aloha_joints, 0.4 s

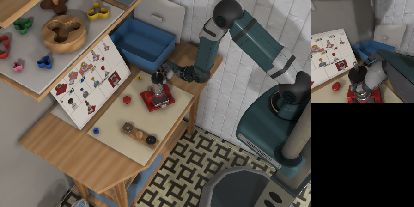R joints -9 54 121 -54 63, 606 126 167, 45 61 -65, 81 -59 0, 40, tips 15 9 125, 16 82 126, 6 45 64. Torso joints 791. Base. Camera -164 872 1426, 43 -40 -81, -69 -72 -1
[-0.160, 0.946, 2.120, -0.947, 1.095, 0.41, 0.015, 0.009, 0.125, 0.016, 0.082, 0.126, 0.006, 0.045, 0.064, 0.791, 0.000, 0.000, 0.000]

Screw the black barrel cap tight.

[-0.170, 0.825, 2.034, -0.500, 0.688, 0.44, 0.016, 0.008, 0.124, 0.016, 0.085, 0.126, 0.006, 0.044, 0.073, 0.791, 0.000, 0.000, 0.000]
